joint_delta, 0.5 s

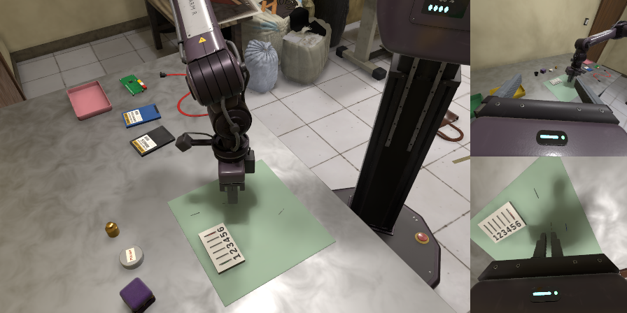R joints 72 73 -94 112 -69 -15 12, 394 -328 36, 6 -1 -100, -90 -42 -5, 9. L joints 23 64 -21 118 -39 28 -117, 483 98 323, 25 -95 -18, -96 -26 2, 110. Torso joints 743. Camera 815 -111 624, -64 -31 -71, -39 92 -5

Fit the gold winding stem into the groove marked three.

R496486499476485523504501 L499501501501501500500500
